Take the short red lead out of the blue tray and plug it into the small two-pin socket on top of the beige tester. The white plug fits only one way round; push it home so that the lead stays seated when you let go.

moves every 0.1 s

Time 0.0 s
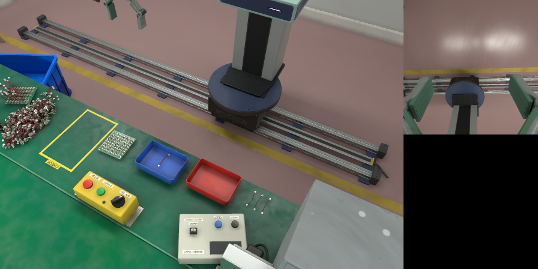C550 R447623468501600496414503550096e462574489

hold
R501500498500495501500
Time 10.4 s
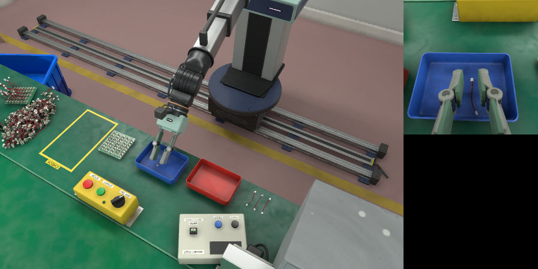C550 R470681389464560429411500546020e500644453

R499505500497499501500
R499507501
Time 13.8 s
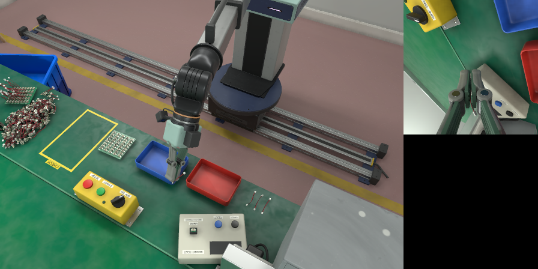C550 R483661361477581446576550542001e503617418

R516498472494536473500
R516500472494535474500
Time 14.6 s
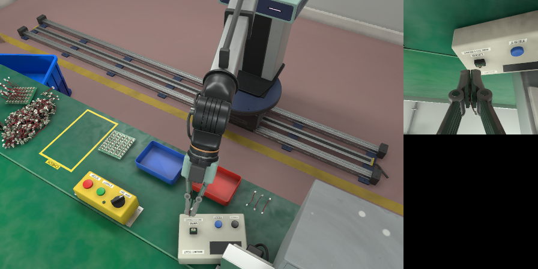C550 R494664340480583449595505471001e511618395

R510508482497511493500
R506505490498506496500
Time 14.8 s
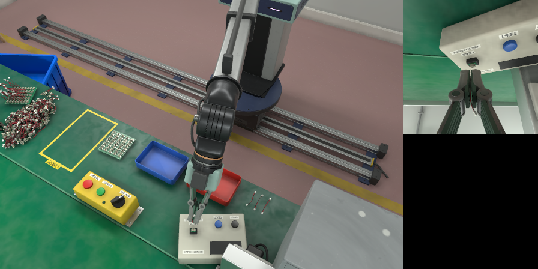C550 R496666337480583448593500464001e513619391

R502502495499503498500
hold
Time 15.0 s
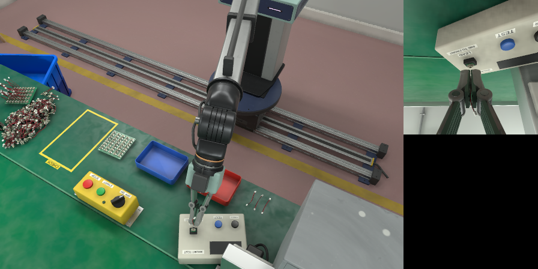C550 R496666337480583448593499463001e513620390

hold
R500500500
hold
R500503500
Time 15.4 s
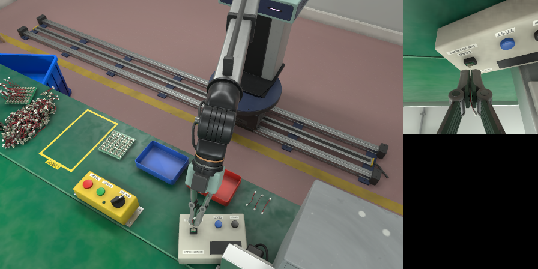C550 R496666336480583448593499463001e513620390

R500506500
R500508500
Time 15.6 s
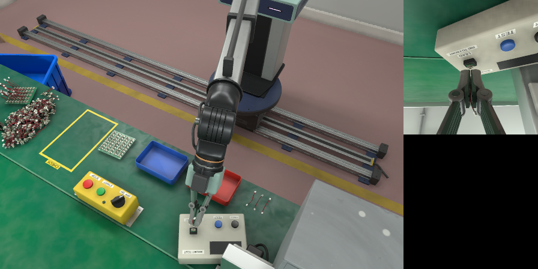C550 R496667336480583448593499463001e513620390

R500508500
R500505500
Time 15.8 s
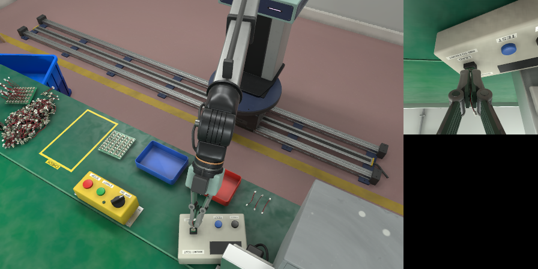C550 R496668336480583448593499463001e513622390

R500503500
hold
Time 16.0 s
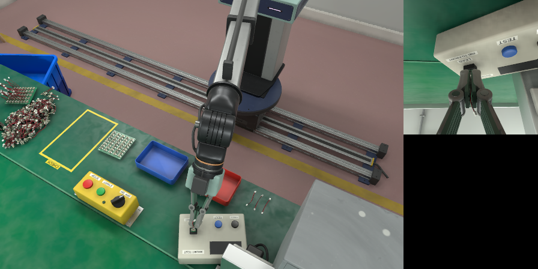C550 R496669336480583448593499463001e513622390

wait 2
R500501500
R500503500
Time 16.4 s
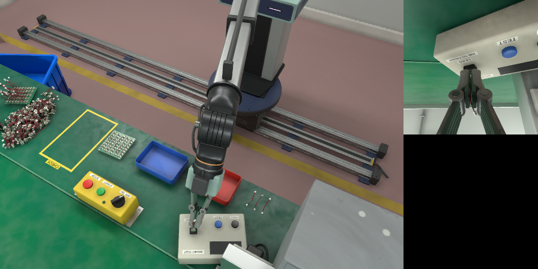C550 R496669336480583448593499463001e513622390

R500504500
R500504500
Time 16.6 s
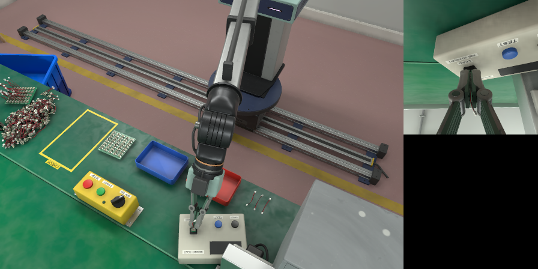C550 R496670336480583448593499463001e513623390

R500504500
hold
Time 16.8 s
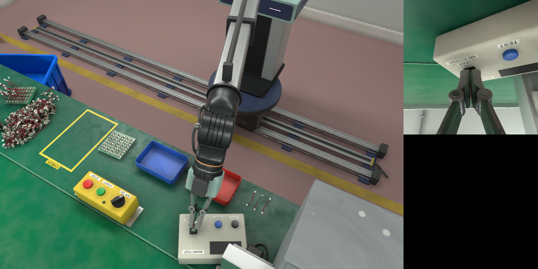C550 R496671336480583448593499463001e513624390

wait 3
R500500501
hold
R500500501501500500510
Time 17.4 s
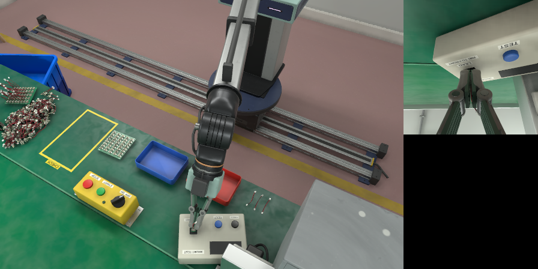C550 R496671336480583448593499463001e513624390

R500500501501500500508
hold
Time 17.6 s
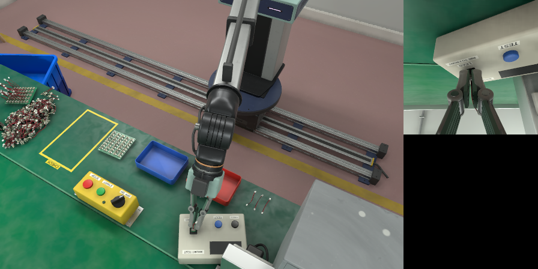C550 R496671337480583448593499463011e513624390

R500499500
R499499499
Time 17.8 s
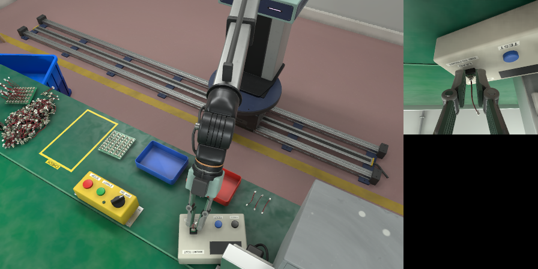C550 R496671337480583449593499463014e513624390

R498498497499499497500
R497497495499497495500
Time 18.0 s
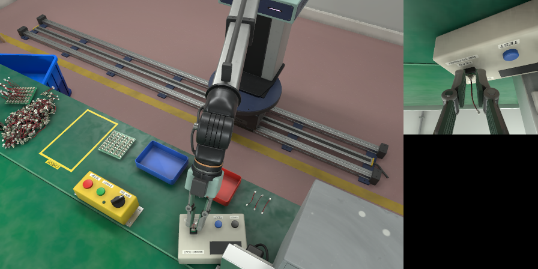C550 R496670336482584448593497464014e512623390

R496497494499496495500
R497498494499497496500
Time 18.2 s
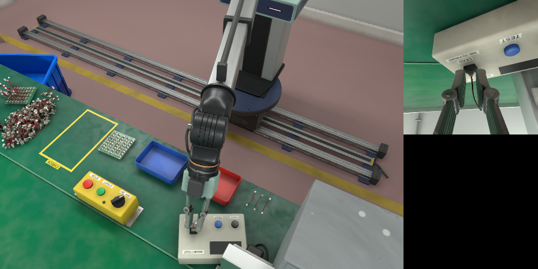C550 R495670335486584447594494466014e509623389

R499499496499498497500
hold
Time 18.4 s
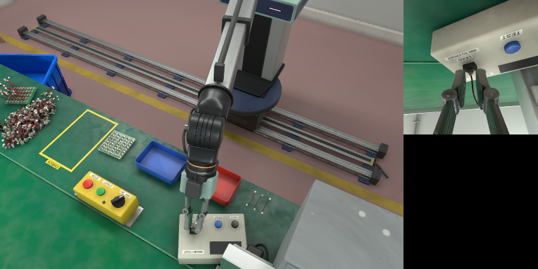C550 R495670334488584447594493467014e508623389

hold
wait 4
R499500500500500500486
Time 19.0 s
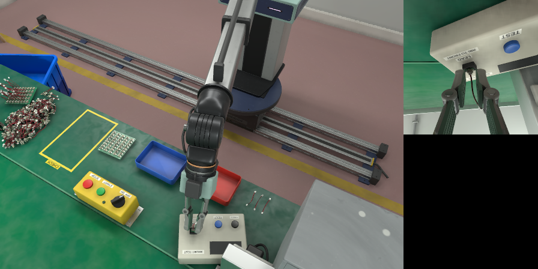C550 R495670334488584446594492467014e508623389

hold
hold
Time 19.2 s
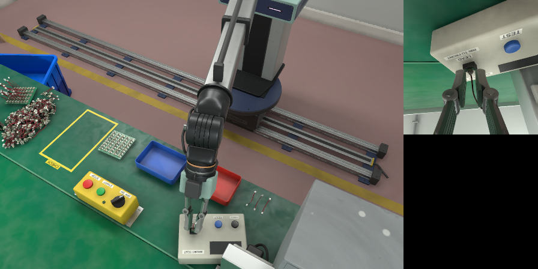C550 R495670334488584446594492467006e507623389

hold
hold
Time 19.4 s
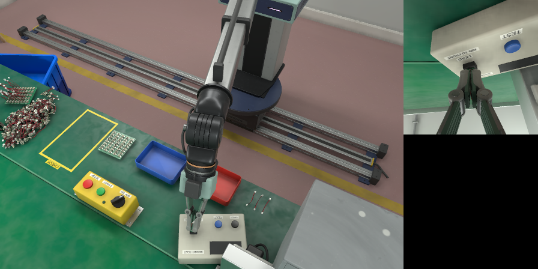C550 R495670334488584446594492467001e507623389

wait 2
R500502500
R500505500
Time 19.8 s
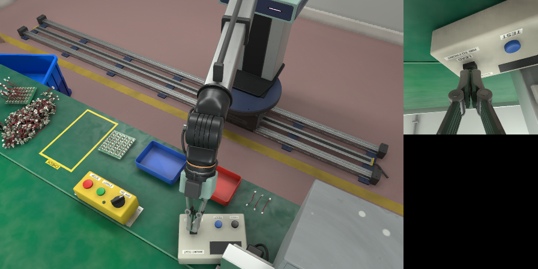C550 R495670334488583446594492467001e507623389

R500507500
R500509500
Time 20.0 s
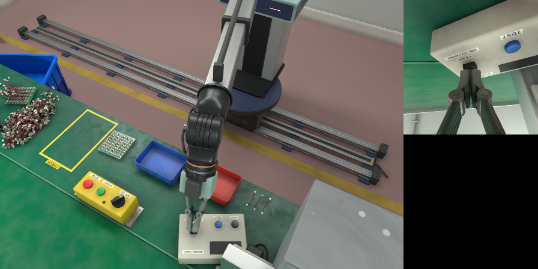C550 R495670334488583446594492468001e507623389

R500511500
R500512500
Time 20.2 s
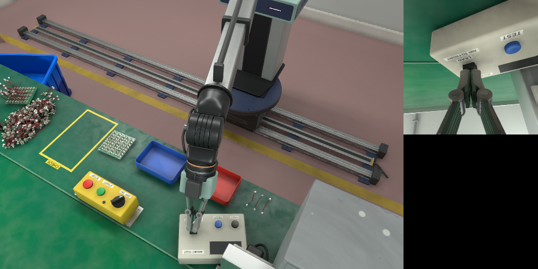C550 R495670334488583445594492468001e508624389

R500512500
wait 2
R500507500
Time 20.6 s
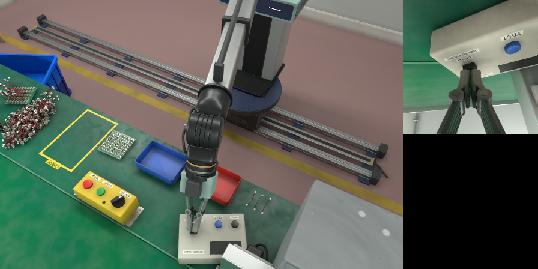C550 R495670334488582445594492468001e508624390

R500503500
R500501500
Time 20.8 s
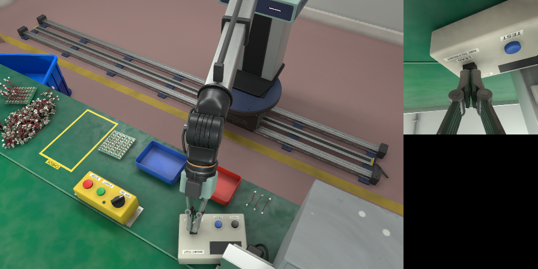C550 R495670334488583445594492468001e508623389

hold
hold
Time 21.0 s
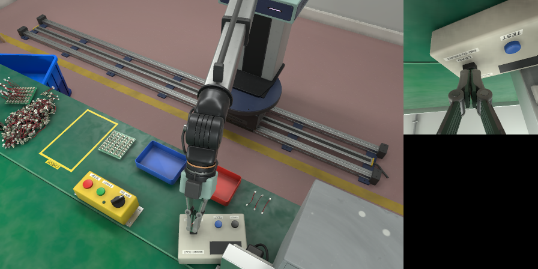C550 R495670334488583446594492467001e508623389

R500501500501500500524
hold
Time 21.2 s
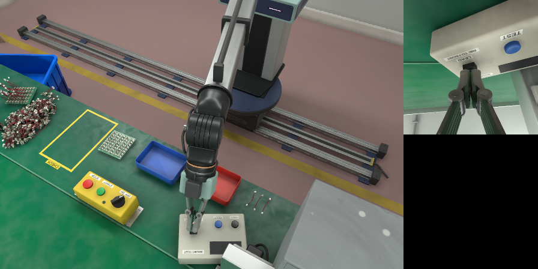C550 R495670334488583446594492467001e508623389

hold
R500500500
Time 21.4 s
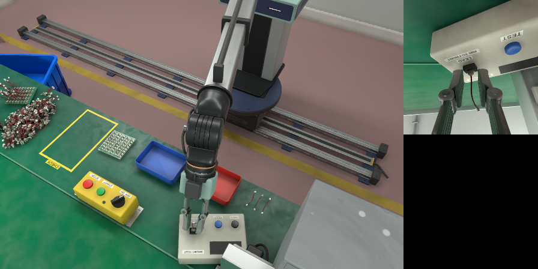C550 R495670334488584447594492467030e507623389

hold
hold
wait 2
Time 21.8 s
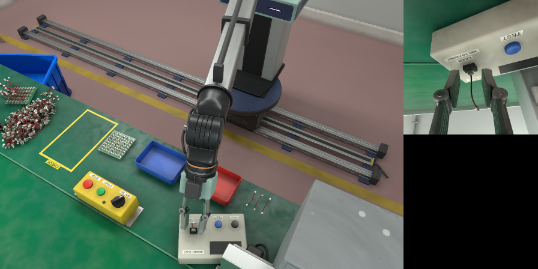C550 R495670334488584447594492467030e508623389

R502496505
R503491510
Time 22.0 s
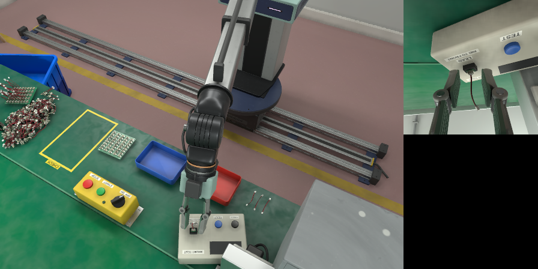C550 R495670335488584447594492467030e508623389

R507484519498500502500
R509480526497500503500
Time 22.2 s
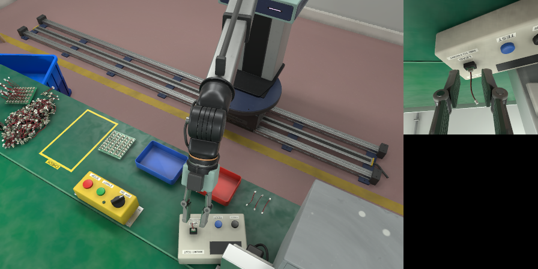C550 R496667339487583446594493468030e509621392

R512477533495501505500
R512475535494501505500
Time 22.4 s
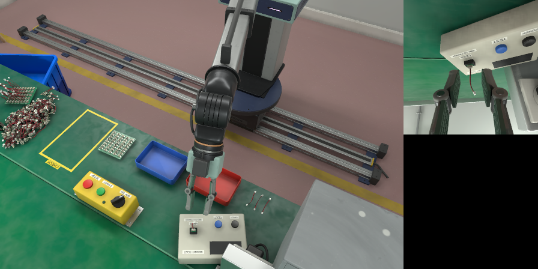C550 R499662345485581443594495467030e512618399

R511475534494500506500
R510476530494500506500
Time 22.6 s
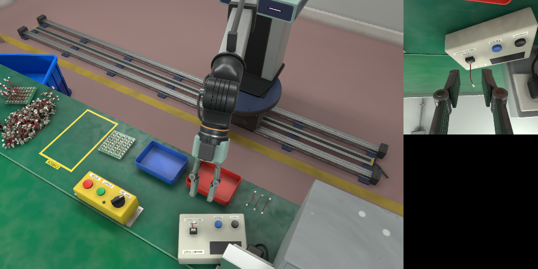C550 R501658351482578440594497467030e516615407

R508479525495500505500
R507483519496500504500
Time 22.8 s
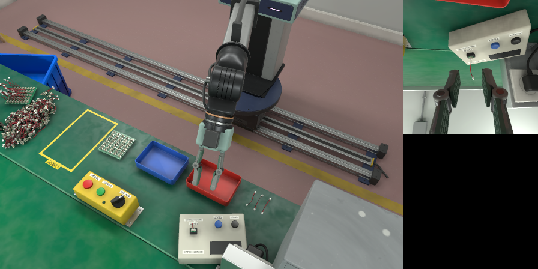C550 R502654355479576438595499467030e519613414

R504490511
R502495504
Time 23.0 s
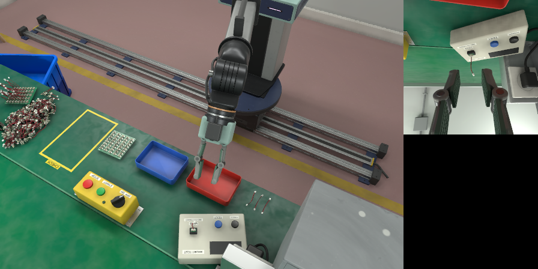C550 R503652357478575437595500467030e520612417

hold
R500500500
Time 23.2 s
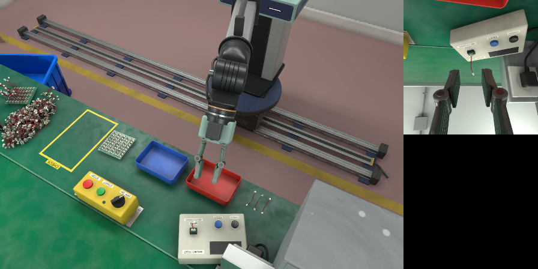C550 R503652357478575437595500467030e521611417

hold
hold
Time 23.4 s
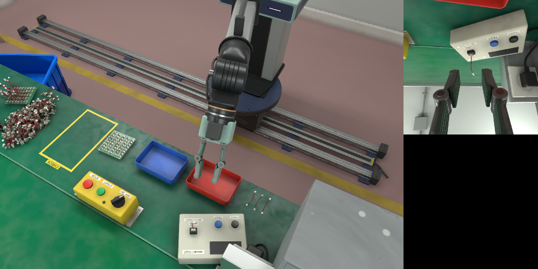C550 R503652357478575437595500467030e521612417

hold
hold
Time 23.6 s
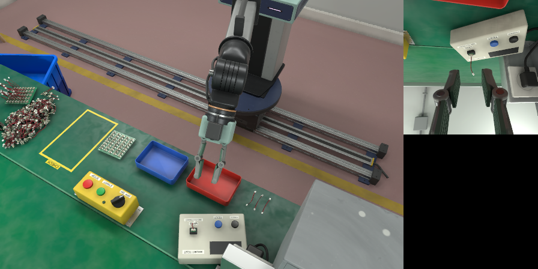C550 R503652357478575437595500467030e521612417

hold
hold
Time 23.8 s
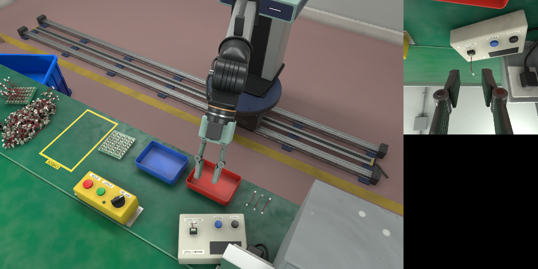C550 R503652357478575437595500467030e521612417

done
